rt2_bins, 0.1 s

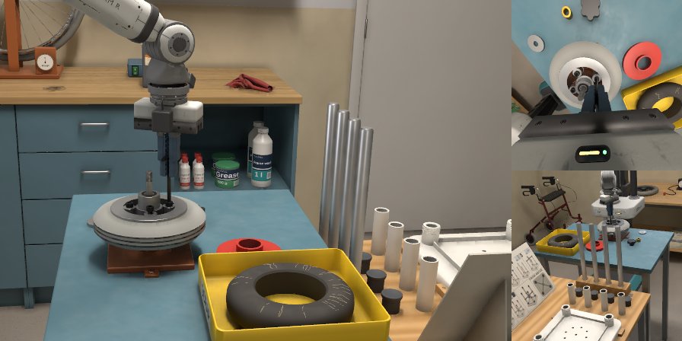R 582 236 164, 0 0 -100, 93 -36 0, 5. Base. Camera 511 -932 534, 18 94 -30, 98 -18 4

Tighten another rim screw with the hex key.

0 127 128 128 128 127 118 255 128 128 128
